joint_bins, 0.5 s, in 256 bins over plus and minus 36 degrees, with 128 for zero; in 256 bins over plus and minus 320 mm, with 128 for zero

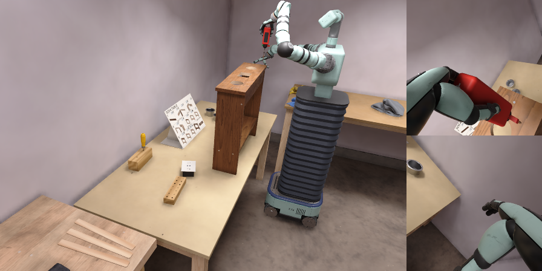R joints 33 76 -35 80 92 -56 22, 519 -494 1110, 0 0 -100, 100 3 0, 81, tips 13 -31 90, 18 110 90, 4 110 91. L joints 90 63 -29 105 135 -126 87, 410 167 1498, 4 -8 -100, -92 38 -7, 32, tips 30 -16 104, 15 -63 105, 2 -58 104. Torso joints 439. Base. Camera 114 2157 1787, 29 -83 -47, -93 -35 4

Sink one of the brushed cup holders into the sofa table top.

129 127 127 128 127 127 129 255 128 128 128 128 128 128 128 128 128 127 128 129 127 127 128 126 54 128 128 128 128 128 128 128 128 128 128 132 130 155
